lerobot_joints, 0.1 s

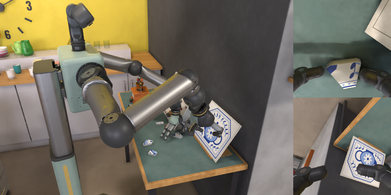R joints 115 97 -98 117 -79 3 -9, 466 -482 342, 45 14 -88, -47 88 -10, 41, tips 0 -30 130, 23 100 132, 0 28 131, -23 102 129. L joints 71 0 -104 48 -61 1 -34, 584 -26 8, -1 -15 -99, 99 12 -3, 49, tips 0 34 129, 23 -103 129, 0 -33 132, -23 -103 129. Torso joints 830. Base. Camera -64 -1133 903, 34 83 -44, 92 -38 -3
{"right_j1.pos": 115.0, "right_j2.pos": 97.5, "right_j3.pos": -97.6, "right_j4.pos": 117.2, "right_j5.pos": -78.6, "right_j6.pos": 3.3, "right_j7.pos": -8.5, "right_grip.pos": 32, "right_thumb_x.pos": 0.0, "right_thumb_y.pos": -30.4, "right_thumb_z.pos": 129.6, "right_index_x.pos": 23.0, "right_index_y.pos": 100.0, "right_index_z.pos": 131.5, "right_middle_x.pos": 0.0, "right_middle_y.pos": 28.2, "right_middle_z.pos": 130.8, "right_ring_x.pos": -23.0, "right_ring_y.pos": 102.5, "right_ring_z.pos": 128.9, "left_j1.pos": 71.4, "left_j2.pos": -0.3, "left_j3.pos": -103.7, "left_j4.pos": 47.8, "left_j5.pos": -61.4, "left_j6.pos": 0.8, "left_j7.pos": -34.0, "left_grip.pos": 39, "left_thumb_x.pos": 0.0, "left_thumb_y.pos": 33.9, "left_thumb_z.pos": 129.3, "left_index_x.pos": 23.0, "left_index_y.pos": -102.7, "left_index_z.pos": 129.1, "left_middle_x.pos": 0.0, "left_middle_y.pos": -32.7, "left_middle_z.pos": 131.8, "left_ring_x.pos": -23.0, "left_ring_y.pos": -102.5, "left_ring_z.pos": 128.9, "t1.pos": 829.7, "forward.pos": 0.0, "left.pos": 0.0, "turn_left.pos": 0.0}

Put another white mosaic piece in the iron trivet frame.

{"right_j1.pos": 115.0, "right_j2.pos": 97.5, "right_j3.pos": -97.6, "right_j4.pos": 117.2, "right_j5.pos": -78.6, "right_j6.pos": 3.3, "right_j7.pos": -8.5, "right_grip.pos": 32, "right_thumb_x.pos": 0.0, "right_thumb_y.pos": -30.2, "right_thumb_z.pos": 129.7, "right_index_x.pos": 23.0, "right_index_y.pos": 103.5, "right_index_z.pos": 128.0, "right_middle_x.pos": 0.0, "right_middle_y.pos": 28.3, "right_middle_z.pos": 130.8, "right_ring_x.pos": -23.0, "right_ring_y.pos": 102.5, "right_ring_z.pos": 128.8, "left_j1.pos": 71.3, "left_j2.pos": -0.3, "left_j3.pos": -103.8, "left_j4.pos": 47.6, "left_j5.pos": -61.2, "left_j6.pos": 0.8, "left_j7.pos": -34.2, "left_grip.pos": 36, "left_thumb_x.pos": 0.0, "left_thumb_y.pos": 30.9, "left_thumb_z.pos": 129.3, "left_index_x.pos": 23.0, "left_index_y.pos": -102.6, "left_index_z.pos": 129.2, "left_middle_x.pos": 0.0, "left_middle_y.pos": -29.7, "left_middle_z.pos": 130.8, "left_ring_x.pos": -23.0, "left_ring_y.pos": -103.2, "left_ring_z.pos": 129.5, "t1.pos": 829.7, "forward.pos": 0.0, "left.pos": 0.2, "turn_left.pos": 0.0}
